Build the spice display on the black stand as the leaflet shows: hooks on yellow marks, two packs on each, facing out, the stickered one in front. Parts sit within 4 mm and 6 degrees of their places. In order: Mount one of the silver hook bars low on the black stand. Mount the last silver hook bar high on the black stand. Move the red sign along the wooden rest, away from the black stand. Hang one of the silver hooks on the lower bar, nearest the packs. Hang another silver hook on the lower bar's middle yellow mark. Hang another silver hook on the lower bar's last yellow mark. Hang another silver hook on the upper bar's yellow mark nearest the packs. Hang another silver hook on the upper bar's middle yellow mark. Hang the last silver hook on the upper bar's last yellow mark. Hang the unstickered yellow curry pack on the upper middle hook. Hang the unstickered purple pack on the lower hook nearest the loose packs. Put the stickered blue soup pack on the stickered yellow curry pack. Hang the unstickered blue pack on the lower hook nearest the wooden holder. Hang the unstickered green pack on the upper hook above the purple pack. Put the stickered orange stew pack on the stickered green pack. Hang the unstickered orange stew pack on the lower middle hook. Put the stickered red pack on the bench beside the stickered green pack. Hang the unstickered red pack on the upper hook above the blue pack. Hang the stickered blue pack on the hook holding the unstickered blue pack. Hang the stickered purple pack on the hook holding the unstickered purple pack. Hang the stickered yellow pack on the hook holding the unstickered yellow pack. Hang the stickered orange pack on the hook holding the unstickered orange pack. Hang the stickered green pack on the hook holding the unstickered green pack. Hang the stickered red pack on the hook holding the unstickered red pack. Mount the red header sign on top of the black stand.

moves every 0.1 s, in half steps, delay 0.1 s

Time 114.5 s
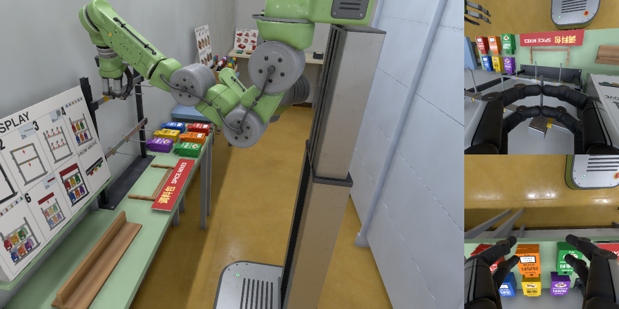C528 R486644594483599502487500401079t518452647i518547647m482547647r482453647e535597527 L412576486502594534487534407000t518507630i518493630m482493631r482507631e476551441

hold
L496500499498498502500
L492500499
L490500499
L490500497e490494501
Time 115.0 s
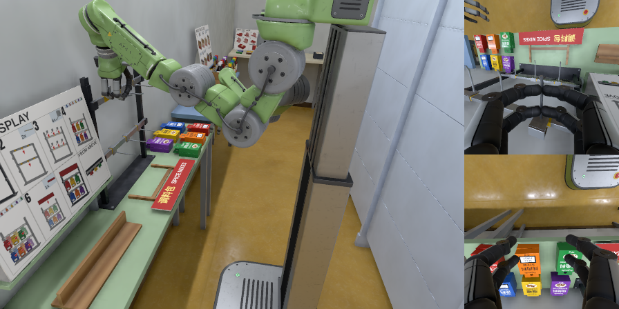C528 R486644594483599502487500401079t518452647i518547647m482547647r482453647e535597527 L411576486501594534488533407000t518507630i518493630m482493631r482507631e475551441

L492500499e492494501
L498500498500500502500e496498501
L502504498
L502506498
L502514498
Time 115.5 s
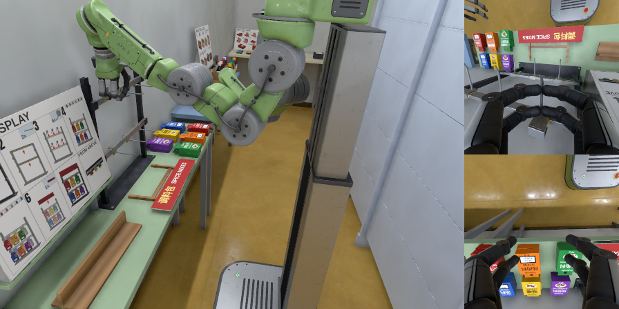C528 R486644594483599502487500401079t518452647i518547647m482547647r482453647e535597527 L409577486500594534487533407000t518507630i518493630m482493631r482507631e475551441

L502518498
L502518498
L504516497
L504514497
L502508498
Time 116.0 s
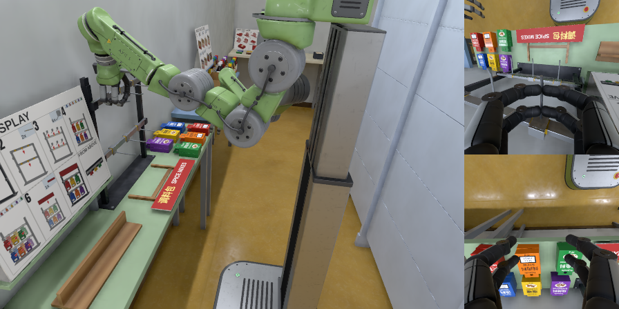C528 R486644594483599502487500401079t518452647i518547647m482547647r482453647e535597527 L409582486500594534487533407000t518507630i518493630m482493631r482507631e475555441

Lt500493495i500514490
hold
hold
hold
hold
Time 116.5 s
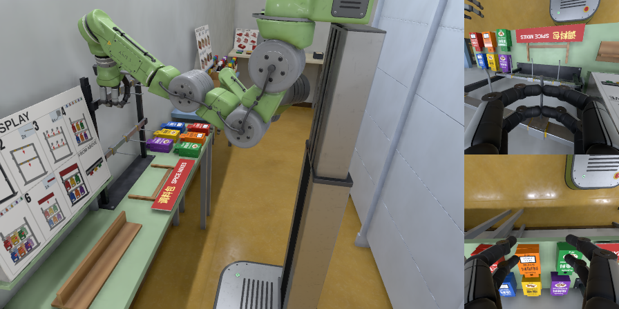C528 R486644594483599502487500401079t518452647i518547647m482547647r482453647e535597527 L409582486500594534487533407000t518507630i518493630m482493631r482507631e475555441

L504498497
hold
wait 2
Lt500496498i500507495m500507496r500493496
Lt500499500i500501500m500501500r500499500
Lt500501500i500499500m500499500r500501500
